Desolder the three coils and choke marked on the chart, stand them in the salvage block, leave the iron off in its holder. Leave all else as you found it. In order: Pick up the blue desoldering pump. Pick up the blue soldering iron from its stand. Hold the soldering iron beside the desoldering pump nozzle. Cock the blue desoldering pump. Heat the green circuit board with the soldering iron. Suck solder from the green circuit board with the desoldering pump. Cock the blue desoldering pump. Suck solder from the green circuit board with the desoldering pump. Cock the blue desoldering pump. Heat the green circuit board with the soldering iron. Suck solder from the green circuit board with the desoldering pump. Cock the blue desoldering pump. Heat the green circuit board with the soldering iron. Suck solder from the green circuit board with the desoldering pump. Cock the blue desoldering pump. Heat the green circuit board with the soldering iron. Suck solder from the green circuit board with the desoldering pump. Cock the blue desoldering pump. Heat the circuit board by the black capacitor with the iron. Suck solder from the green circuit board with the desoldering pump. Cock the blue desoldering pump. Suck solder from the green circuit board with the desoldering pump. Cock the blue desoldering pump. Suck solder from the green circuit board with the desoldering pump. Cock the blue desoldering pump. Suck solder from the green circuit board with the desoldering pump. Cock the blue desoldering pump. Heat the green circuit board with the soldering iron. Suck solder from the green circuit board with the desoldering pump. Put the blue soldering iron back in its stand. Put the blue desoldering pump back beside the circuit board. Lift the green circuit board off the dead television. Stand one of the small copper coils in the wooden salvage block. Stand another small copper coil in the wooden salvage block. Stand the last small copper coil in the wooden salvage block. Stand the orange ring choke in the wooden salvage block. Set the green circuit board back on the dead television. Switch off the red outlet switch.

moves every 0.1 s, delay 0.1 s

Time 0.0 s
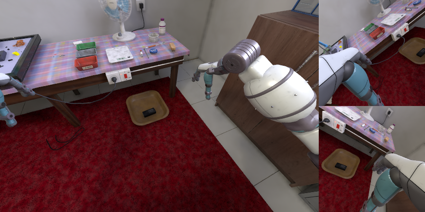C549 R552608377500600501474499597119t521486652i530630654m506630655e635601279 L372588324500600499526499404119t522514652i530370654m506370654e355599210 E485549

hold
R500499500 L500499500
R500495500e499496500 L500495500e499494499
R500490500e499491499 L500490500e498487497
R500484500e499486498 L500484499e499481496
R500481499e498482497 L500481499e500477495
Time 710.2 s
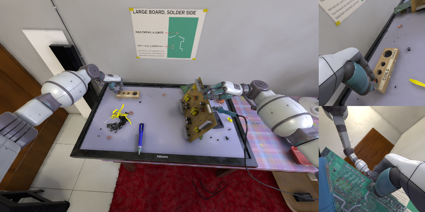C552 R562628368420559507440420493000t522552652i531569654m507570654e636607261 L421669418500600500432500427003t521460653i524429655m509445579e376594294 E500552

hold
L500503500t500506500i499494500m500500501
Rt503522491m499487492 Lt500509500i498489500m500501506
Lt500509500i498488500m500501505
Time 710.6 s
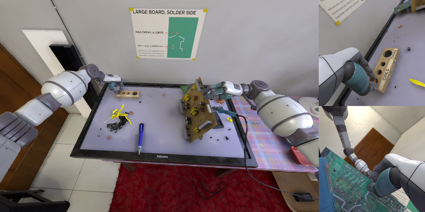C552 R562628368420559507440420493000t522552652i531569654m507570654e636607261 L421669418500600500432500427005t521461653i524426654m509445580e377594294 E500552

L500503499t500508501i498490500m500501509
Lt500506501i499494500
Lt500501500m500500507
Lt500496500i500504500m500499503
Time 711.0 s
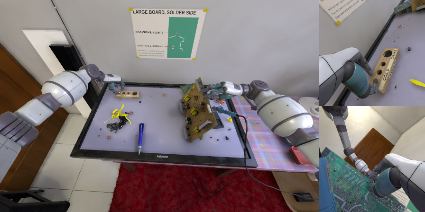C552 R562628367420559507440420493000t522552652i531569654m505570653e636607261 L421669418500600500432500427016t521467653i522414654m509446590e377594294 E500552

Lt501492499i501509499m500499497
Lt501491499i502510499m500500496
L501502499i501506499m500500496
L501494500t500494499i500503499m500500496
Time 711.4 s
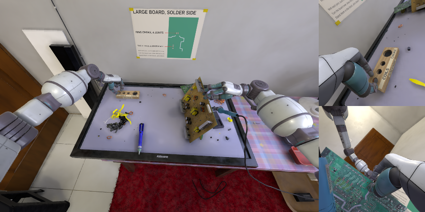C552 R562628368420559507440420493000t522552652i531569654m505570653e636607261 L421669418500600500432500427008t522462652i524422654m509446589e376594294 E500552

L501486499i500503499m500500496
L500482498503502501500t499506502i499496502m500499504e489491496
L500486495505505502500i499495502
Rt503522491i498483492m502486491 L500491495509509502500t500506501
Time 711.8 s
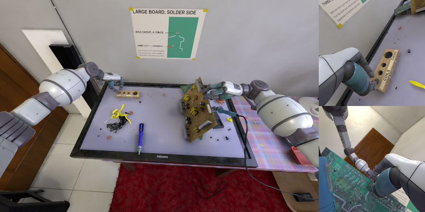C552 R562628367420559507440420493000t522552652i531569654m505570653e636607260 L421665417500600501431501427003t522458652i524424654m509446586e374592293 E500552

L501496494511512503500m499500503
L500498494512513503500
L500499496508509502500
Lm500501501
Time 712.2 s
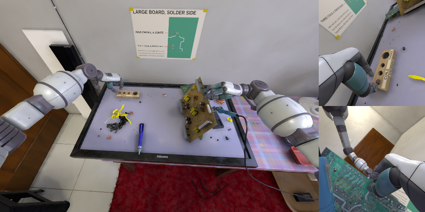C552 R562628367420559507440420493000t522552652i530569653m506570653e636607260 L421663416497599515421507439011t521464653i523420655m508445592e370592288 E500552

hold
R501498500500500500500 L500500500500500500500
hold
hold
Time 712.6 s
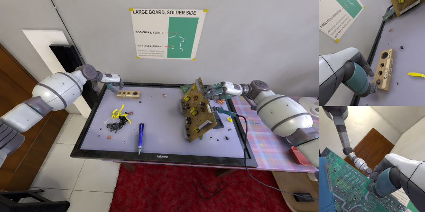C552 R562628367420560507440420493000t522552652i530569653m506569653e636607261 L421663416496598519419508442011t521464653i523420655m508446593e369593287 E500552

hold
hold
L500500499501501500500
L500499497505505502500
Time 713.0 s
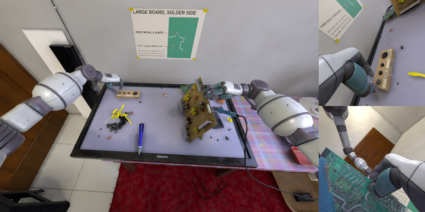C552 R562628368420560507440420493000t522552652i530569653m506569653e636607261 L421663416496598519419508442011t521464653i523420655m508446593e369593287 E500552

L500499494510510503500
L500499493514513504500
L500500492514514504500
L500500492514514504500
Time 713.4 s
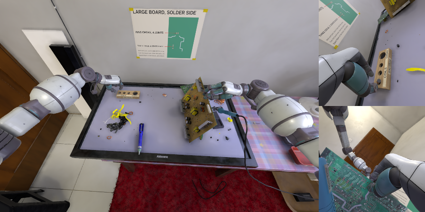C552 R563628368420560507440420493000t522552652i530569653m506569653e636607261 L421663414496594533411512455011t522464653i523420655m508446593e366595281 E500552

L499500493514514504500
L499501493514515503500
Rt502522491m501487492 L499501493514515503500
L499502494514514504500
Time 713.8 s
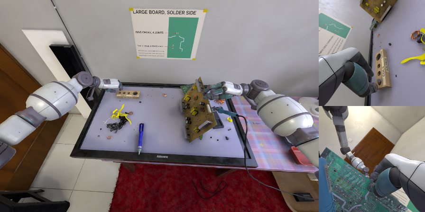C552 R563628368420560507440420493000t522552652i530569653m506569653e636607261 L421662412500586551404513477011t522464653i523420655m508446593e364599275 E500552

L499504495514513504500
L499507496514514504500
L498510497513513504500
L499508498508509502500e504508496
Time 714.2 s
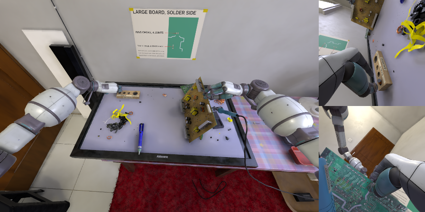C552 R563628368420560507440420493000t522552652i530569653m508569653e636607261 L421664411507575566401510498011t522464653i523420655m508446593e365605271 E500552

hold
hold
hold
L501504503500499500500
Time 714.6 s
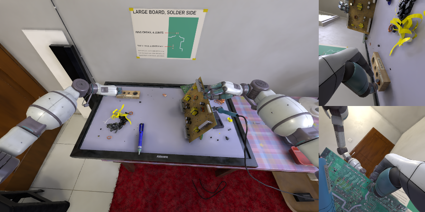C552 R563628368420560507440420493000t522552652i530569653m508569653e636607261 L421665411510572569401509504011t522464653i523420655m508446593e365605271 E500552

L503508506
L504510507500499500500
L504508506
L502507504
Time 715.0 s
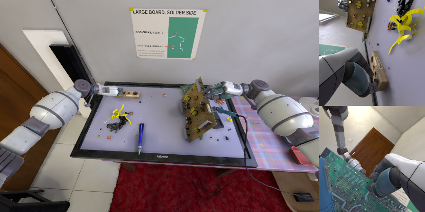C552 R563628367420560507440420493000t522552652i530569653m508569653e636607261 L422668413509572569400509503011t522464653i523420655m508446593e369607273 E500552

L501506503
L500503502
hold
hold
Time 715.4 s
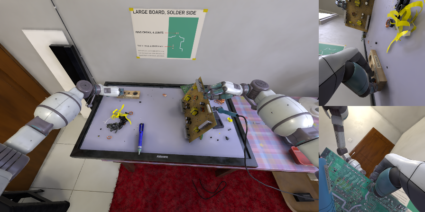C552 R563628368420560507440420493000t522552652i530569653m508569653e636607261 L423670414509572569400509503011t521464653i523420655m508446593e370608274 E500552

hold
L500500500t500497500i501504500
Lt500496500i501505500
Lt500496500i500505500
